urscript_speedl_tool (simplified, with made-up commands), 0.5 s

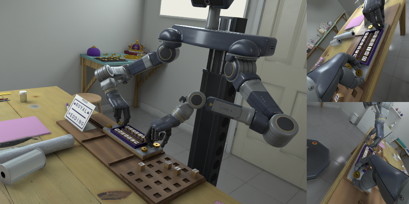R -100 478 1100, 4 100 -4, 72 -6 -70, 25, tips 15 27 124, 24 67 125, 6 67 125, -10 41 58, -22 40 52. L 65 478 918, -6 100 0, 100 6 7, 28, tips 15 -26 125, 24 -68 125, 6 -69 125, -10 -41 63, -21 -38 57. Base. Camera 530, 3 32 95, 99 -10 0

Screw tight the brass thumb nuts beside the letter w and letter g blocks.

right: speedl(in_tool([-0.004, -0.001, -0.002, -0.01, 0.09, -1.47]), a=5)
right: rq_move(206)
right: set_thumb([0.000, 0.008, 0.000])
right: set_index([-0.002, -0.012, 0.000])
right: set_middle([0.000, 0.002, 0.001])
right: set_ring([0.000, -0.002, 0.016])
right: set_little([0.000, -0.003, 0.015])
left: speedl(in_tool([0.003, -0.001, 0.000, 0.01, -0.09, -1.49]), a=5)
left: rq_move(212)
left: set_thumb([0.000, -0.012, 0.000])
left: set_index([0.000, 0.010, 0.000])
left: set_middle([0.000, 0.009, 0.000])
left: set_ring([-0.001, -0.001, 0.002])
left: set_little([-0.001, -0.002, 0.004])
set_base([0.000, 0.000, 0.000])
